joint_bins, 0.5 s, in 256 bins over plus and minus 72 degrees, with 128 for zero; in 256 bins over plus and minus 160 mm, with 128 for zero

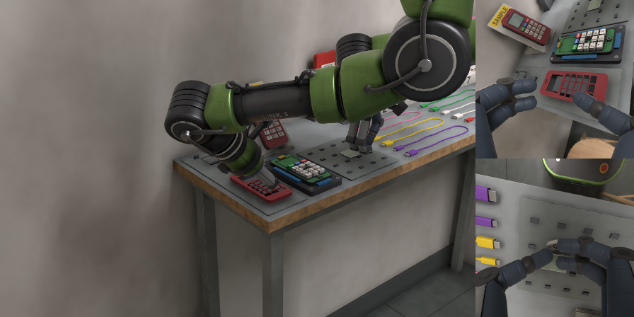R joints -39 -3 81 -39 -97 -64, 377 -82 24, 3 -5 -100, -25 97 -6, 3, tips 0 -11 130, 12 11 131, -12 8 130. L joints 33 -10 88 31 -106 -48, 396 221 84, 55 -66 -52, -80 -24 -55, 40, tips 0 29 130, 12 -28 131, -12 -28 131. Torso joints 805. Base. Camera -349 811 534, 72 -54 -42, -61 -79 -3

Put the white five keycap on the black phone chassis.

116 152 101 143 111 165 1 128 128 128 128 128 128 128 128 128 128 128 128 128 128 128 81 128 128 128 128 128 128 128 128 128 128 128 128 128
